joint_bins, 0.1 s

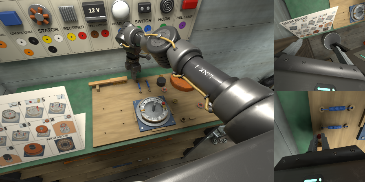R joints 88 -1 -125 28 -70 29 30, 685 -187 62, 0 0 -100, -100 -8 0, 14. L joints 0 138 35 118 -66 54 120, 373 343 496, 16 -15 -97, -55 -83 4, 110. Torso joints 738. Base. Head -18 50. Camera 123 -23 629, 61 -20 -77, -31 -95 0

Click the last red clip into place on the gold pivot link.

132 144 144 163 124 109 131 0 128 128 128 128 128 128 128 255 128 128 128 128 128 128
